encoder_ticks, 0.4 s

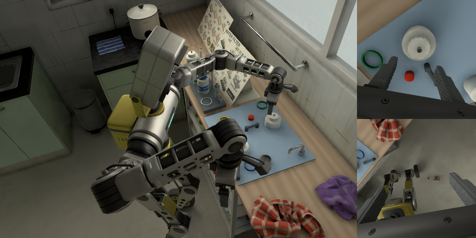R joints -16 138 44 93 -43 102 -146, 368 -269 479, 0 0 -100, 0 -100 0, 110. L joints 73 57 -75 77 -99 89 8, 499 386 131, -1 0 -100, -20 -98 1, 66. Torso joints 447. Base. Camera 412 -639 1158, -26 63 -74, 96 26 -12
1863,3615,2544,3101,1564,3209,382,110,2878,2697,1197,2926,924,3060,2135,66,447,0,0,2048

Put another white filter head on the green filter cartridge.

1863,3616,2544,3101,1564,3209,382,110,2880,2654,1194,2869,909,3048,2149,66,447,0,0,2048
